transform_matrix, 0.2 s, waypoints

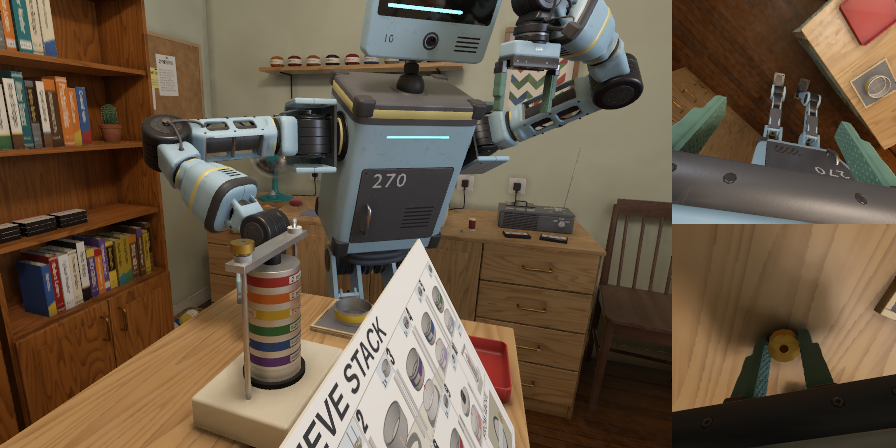R 335 -404 15, -1 0 -100, 8 100 0, 29. L 339 136 456, 0 0 -100, 0 -100 0, 110. Base. Camera 1064 -497 421, -92 29 -25, 30 95 2
right matrix: -0.996 0.084 -0.005 0.335 0.084 0.996 -0.004 -0.404 0.005 -0.004 -1.000 0.015; gripper: 0.029
left matrix: 1.000 0.000 0.000 0.339 0.000 -1.000 -0.001 0.136 0.000 0.001 -1.000 0.456; gripper: 0.110
base: 0.000 0.000 0.000

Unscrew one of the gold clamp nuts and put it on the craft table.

right matrix: -0.997 0.083 -0.007 0.335 0.083 0.997 -0.002 -0.404 0.007 -0.003 -1.000 0.014; gripper: 0.015
left matrix: 1.000 0.000 -0.001 0.339 0.000 -1.000 0.000 0.136 -0.001 0.000 -1.000 0.456
